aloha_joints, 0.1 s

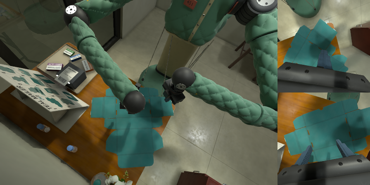R joints 75 28 -86 98 86 -102 40, 712 -39 867, -25 -16 -96, -51 86 -2, 80. L joints 63 43 -70 126 74 -102 45, 594 111 918, 0 0 -100, 54 84 0, 0. Torso joints 675. Base. Camera 966 65 1565, -44 -14 -89, -51 85 12
[1.091, 0.745, -1.230, 2.202, 1.283, -1.774, 0.792, 0.00, 1.303, 0.486, -1.506, 1.712, 1.500, -1.780, 0.706, 0.73, 0.675, 0.000, 0.000, 0.000]

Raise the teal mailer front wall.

[1.072, 0.667, -1.274, 2.195, 1.233, -1.770, 0.781, 0.00, 1.291, 0.470, -1.516, 1.689, 1.501, -1.786, 0.692, 0.73, 0.675, 0.000, 0.000, 0.000]
